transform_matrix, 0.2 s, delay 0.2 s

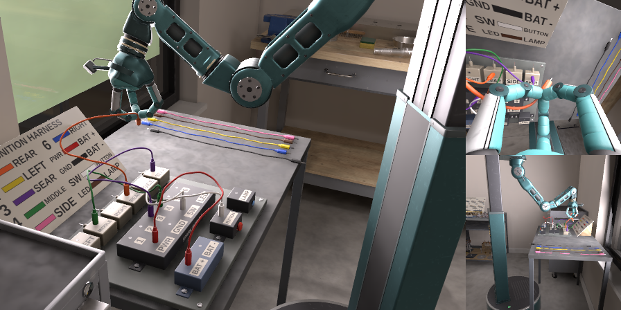R 538 -114 971, -8 -18 -98, -69 -70 18, 0, tips 0 -10 137, 5 3 135, -9 5 137. Base. Camera 434 888 1397, -11 -88 -46, -99 9 6
matrix: 0.715 -0.694 -0.080 0.538 -0.696 -0.697 -0.175 -0.114 0.066 0.181 -0.981 0.971; gripper: 0.000; thumb: 0.000 -0.010 0.137; index: 0.005 0.003 0.135; middle: -0.009 0.005 0.137
base: 0.000 0.000 0.000

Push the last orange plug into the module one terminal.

matrix: 0.846 -0.511 -0.150 0.537 -0.511 -0.858 0.041 0.007 -0.150 0.042 -0.988 0.981; thumb: 0.000 0.001 0.128; index: -0.009 -0.005 0.124; middle: 0.006 -0.004 0.123
base: 0.000 0.000 -0.001
